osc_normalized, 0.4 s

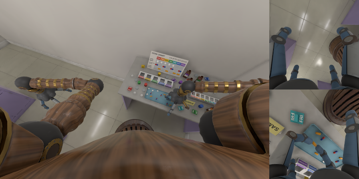R 344 -370 45, 0 0 -100, 47 88 0, 20, tips 0 -20 162, 132 0 169, 0 20 163, -132 0 168. L 437 651 72, 0 0 -100, 69 -73 0, 195, tips 0 110 179, 110 0 179, 0 -110 179, -110 0 179. Camera 98 -6 839, 44 -3 -90, -8 -100 0

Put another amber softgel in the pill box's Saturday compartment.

[-0.015, -0.059, 0.177, 0.001, 0.001, 0.007, 0.95, 0.000, 0.000, 0.000, 0.000, 0.000, 0.000, 0.000, 0.000, 0.000, 0.000, 0.000, 0.000, 0.001, 0.000, 0.000, 0.000, 0.000, 0.000, -1.00, 0.000, 0.000, 0.000, 0.000, 0.000, 0.000, 0.000, 0.000, 0.000, 0.000, 0.000, 0.000]
